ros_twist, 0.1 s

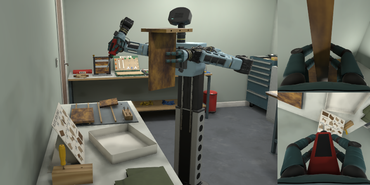R 451 -282 580, 57 -9 -82, 17 99 1, 35, tips 19 -26 129, 19 25 130, -19 25 130, -19 -25 130. L 596 269 591, 99 -17 0, 17 99 0, 8, tips 19 9 130, 19 -16 130, -19 -16 130, -19 9 130. Base. Camera 1735 1104 759, -72 -65 -24, -67 74 0

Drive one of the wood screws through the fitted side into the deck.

right_twist: {linear: {x: 0.000, y: 0.000, z: 0.000}, angular: {x: 0.00, y: 0.00, z: 0.00}}
right_gripper: {position: 0.020}
right_thumb: {thumb_x: 0.000, thumb_y: 0.000, thumb_z: 0.000}
right_index: {index_x: 0.000, index_y: 0.000, index_z: 0.000}
right_middle: {middle_x: 0.000, middle_y: 0.000, middle_z: 0.000}
right_ring: {ring_x: 0.000, ring_y: 0.000, ring_z: 0.000}
left_twist: {linear: {x: 0.000, y: 0.000, z: 0.000}, angular: {x: 0.00, y: 0.00, z: 0.00}}
left_gripper: {position: 0.000}
left_thumb: {thumb_x: 0.000, thumb_y: 0.000, thumb_z: 0.000}
left_index: {index_x: 0.000, index_y: 0.000, index_z: 0.000}
left_middle: {middle_x: 0.000, middle_y: 0.000, middle_z: 0.000}
left_ring: {ring_x: 0.000, ring_y: 0.000, ring_z: 0.000}
cmd_vel: {linear: {x: -0.018, y: -0.020}, angular: {z: -0.02}}
